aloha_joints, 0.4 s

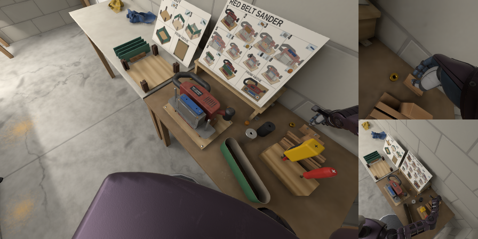R joints 85 57 -122 64 65 -31 65, 568 -462 83, 0 2 -100, 85 -52 -1, 10, tips 13 30 103, 20 52 105, 5 53 104, -8 34 55, -18 33 50. Torso joints 724. Base. Head 19 61. Camera 113 17 626, 46 16 -88, 32 -95 0
[1.476, 0.994, -2.128, 1.112, 1.141, -0.538, 1.132, 0.13, 0.013, 0.030, 0.103, 0.020, 0.052, 0.105, 0.005, 0.053, 0.104, -0.008, 0.034, 0.055, -0.018, 0.033, 0.050, 0.724, 0.000, 0.000, 0.000, 0.324, 1.069]

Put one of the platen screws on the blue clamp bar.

[1.333, 0.892, -2.086, 0.830, 1.361, -0.429, 0.904, 0.23, 0.012, 0.024, 0.105, 0.020, 0.054, 0.105, 0.005, 0.055, 0.105, -0.008, 0.034, 0.055, -0.017, 0.033, 0.050, 0.724, 0.000, 0.000, 0.000, 0.324, 1.069]
